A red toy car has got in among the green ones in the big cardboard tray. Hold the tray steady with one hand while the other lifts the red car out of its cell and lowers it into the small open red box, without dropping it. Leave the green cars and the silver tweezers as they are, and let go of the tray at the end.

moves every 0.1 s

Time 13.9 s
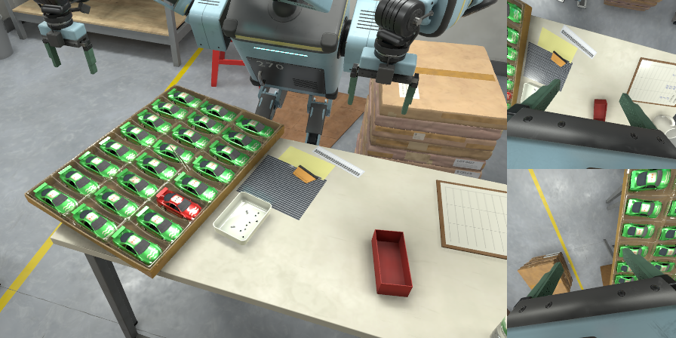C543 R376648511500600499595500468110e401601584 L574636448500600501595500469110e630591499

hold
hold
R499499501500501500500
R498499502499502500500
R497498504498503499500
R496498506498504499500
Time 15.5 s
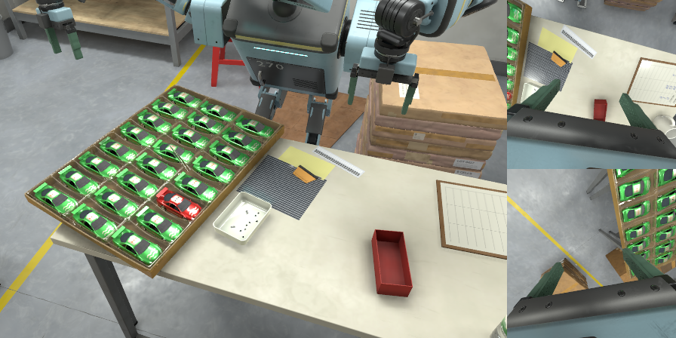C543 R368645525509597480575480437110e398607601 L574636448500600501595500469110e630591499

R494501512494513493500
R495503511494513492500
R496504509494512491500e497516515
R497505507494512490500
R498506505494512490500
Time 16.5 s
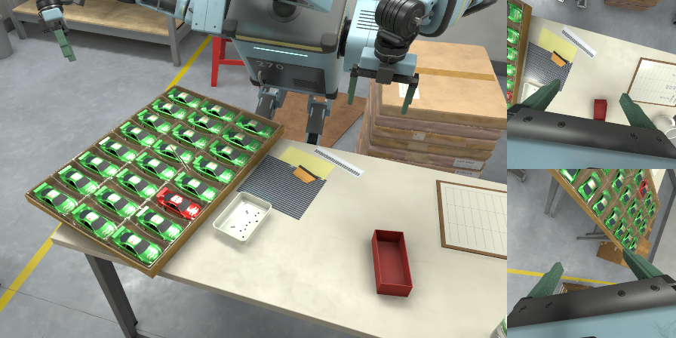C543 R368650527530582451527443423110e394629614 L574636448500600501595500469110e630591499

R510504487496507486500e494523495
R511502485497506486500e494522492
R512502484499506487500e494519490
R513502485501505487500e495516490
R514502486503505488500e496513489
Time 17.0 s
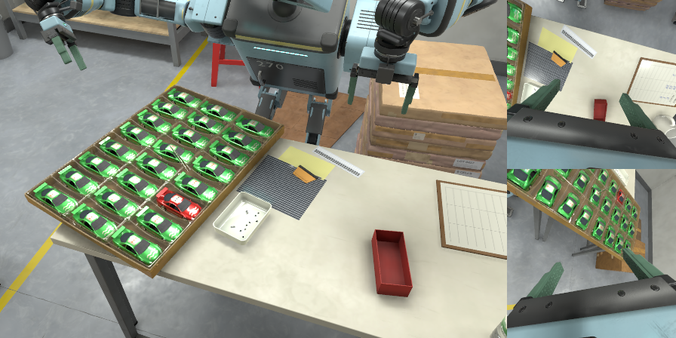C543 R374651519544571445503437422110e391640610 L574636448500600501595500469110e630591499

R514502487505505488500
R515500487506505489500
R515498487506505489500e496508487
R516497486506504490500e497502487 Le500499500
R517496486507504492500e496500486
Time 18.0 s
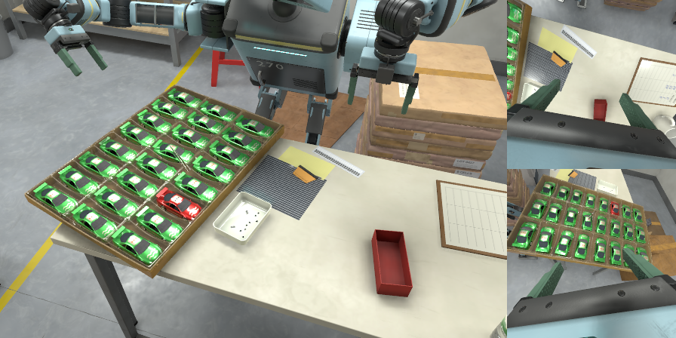C543 R392646505557569456474464410110e388643594 L574636448500600501595500469110e630591499

R515489491508504497500e500491488 Le500499500
R515489492507503498500e500490488 Le500502500
R513488492507504499500e501490488
R512488493507504499500e502488490
R511489495507504500500e502488493
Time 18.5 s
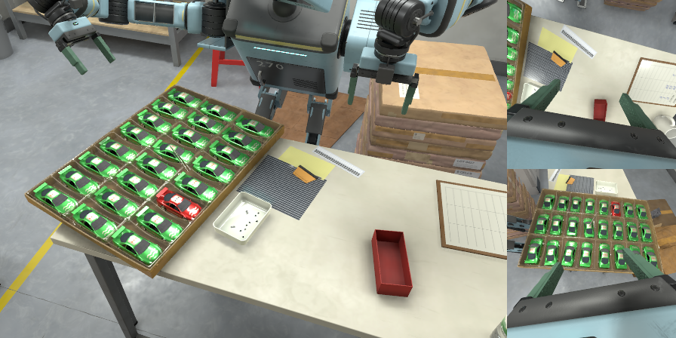C543 R399640501556574461467477409110e388638588 L574636448500600501595500469110e630591499

R510489497506504500500e501490492
R509490497506504500500e502490495
R508490498506505501500e502488496
R506491499506505501500e502489496
R505492499505504501500e502490496
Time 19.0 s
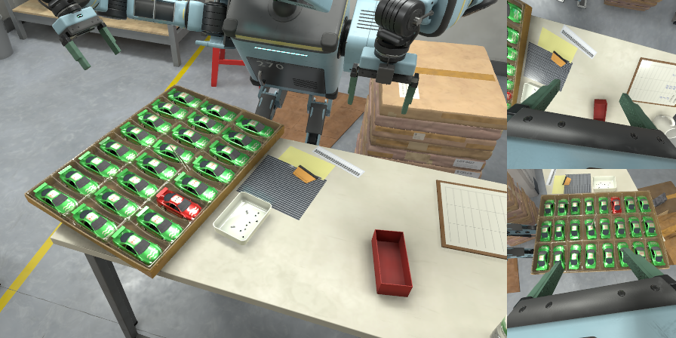C543 R403635500551578465459487410110e389631584 L574636448500600501595500469110e630591499

R504493499504504501500e502491498
R504493500504504501500e502492499
R504494501504503501500e502493499
R502495501503503501500
R501497501502503500500
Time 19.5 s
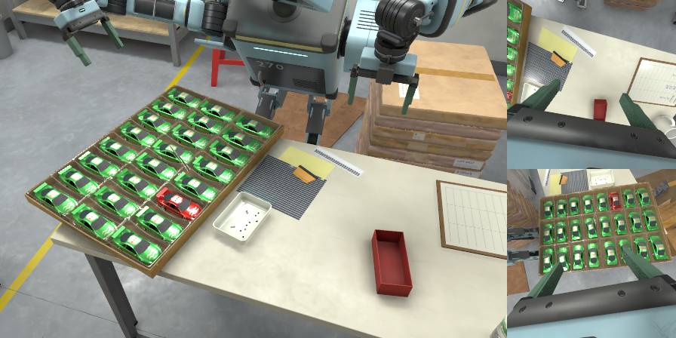C543 R405631500548582467453492412110e390627583 L574636448500600501595500469110e630591499

R501497500501502500500
R501498500501501500500
hold
hold
hold
L501507490498499500482
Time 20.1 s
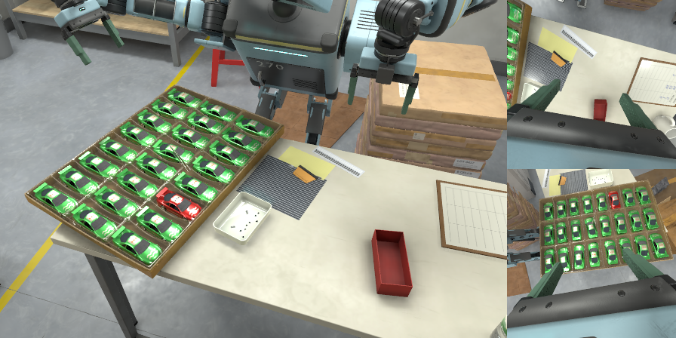C543 R405631500547582468452493413110e390627583 L574636448500600501595500469110e630591499

L502515478497498501500
R500500500 L503522467496497502500
L503526461494497502500
L504528459493497501500
L504527459493497502500
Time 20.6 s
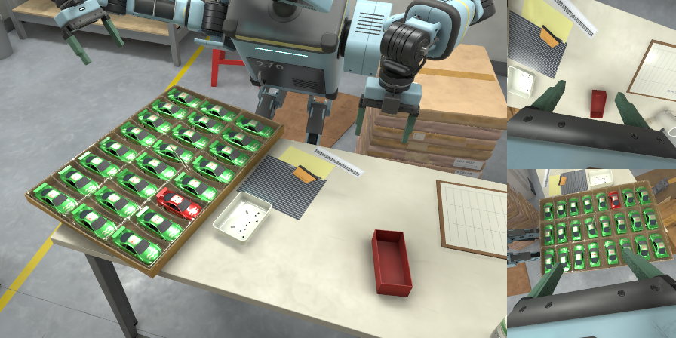C543 R405631500547582467452493413110e390627583 L576648431498600492597500474092e628596492

L504527458493496502500
L504528458493496502500
L503528458493497501500e492519481
L503527458493497501500e492522480
L504527458493496501500e490522481
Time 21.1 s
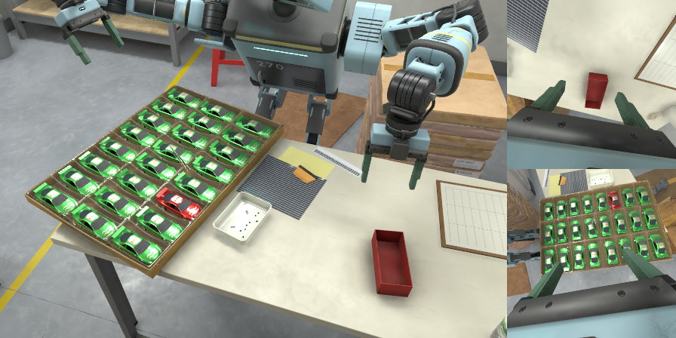C543 R405631500547582467452493413110e390627583 L578663408496598480598500481092e624605482

L504527458493496502500e487520482
L503527458493497502500e485521482
L503526459493497501500e486526482
L503523465494497500500e488525486
L502518473495497501500
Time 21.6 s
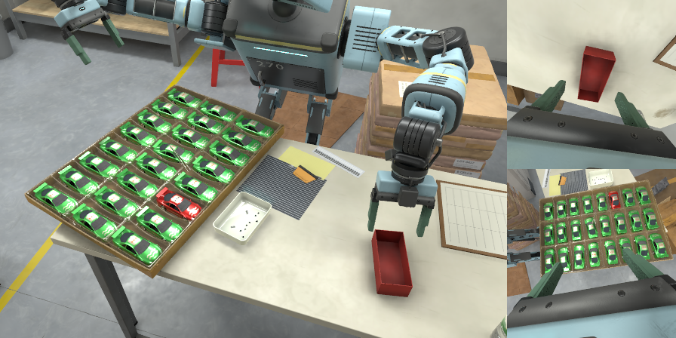C543 R405631500547582467452493413110e390627583 L580677387496595469599500487092e616617473

L500509485
L500503495498500500500
hold
hold
hold
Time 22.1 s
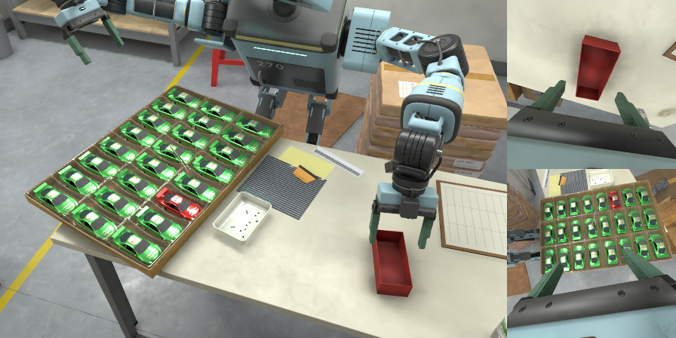C543 R405631500547582467452493413110e390627583 L580679383496594466599500488092e614620471

L500511497500499500497
L500522495
L500529496500499500497
L500527497500499500500
L500522499500499500497
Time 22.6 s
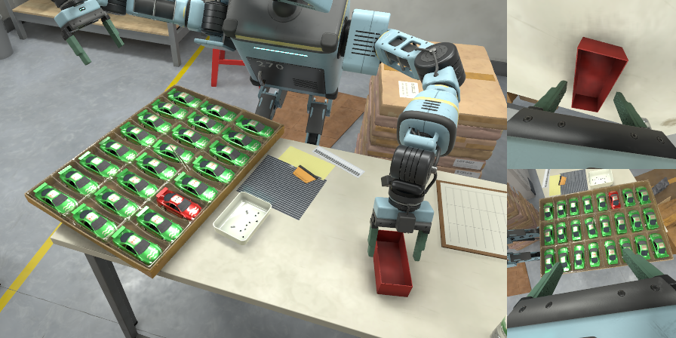C543 R405631500547582468452493413110e390627583 L581690381497594466599500490087e613625469

L499515500
L500508500500500500497
hold
L500500500500500500497
hold
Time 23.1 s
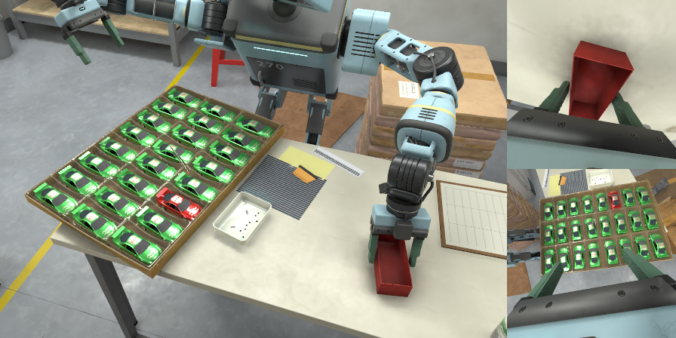C543 R405631500547582468452493413110e390627583 L581694381497594466600500490078e613627469

L500500500500500500497
hold
L500500500500500500497
hold
L500500500500500500497
